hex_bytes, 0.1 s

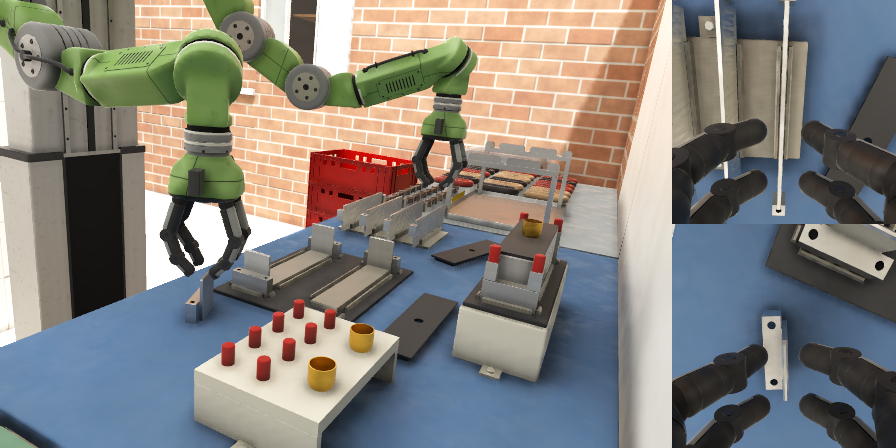R -156 248 646, 0 100 0, 100 0 -8, 19, tips 18 -17 147, 18 17 147, -18 17 147, -18 -17 147. L 238 188 1095, 0 100 0, 89 0 -47, 20, tips 18 18 146, 18 -19 147, -18 -18 146, -18 18 147. Base. Camera 325, 2 27 96, 100 -8 0

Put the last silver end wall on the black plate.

801804852800800800ED680080D800800800800800800800800800800800800800800800800D6D800800800800800800800800800800800800800800800
